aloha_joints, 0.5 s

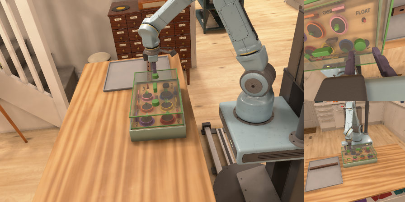R joints 34 20 13 111 -21 57 -33, 467 -180 172, 0 0 -100, 0 -100 0, 40. Torso joints 468. Base. Camera 436 912 760, 5 -82 -57, -99 2 -11
[0.598, 0.357, 0.228, 1.936, -0.371, 1.003, -0.582, 0.55, 0.468, 0.000, 0.000, 0.000]

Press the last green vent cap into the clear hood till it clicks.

[0.679, 0.147, 0.217, 1.976, -0.365, 1.201, -0.774, 1.00, 0.468, 0.000, 0.000, 0.000]
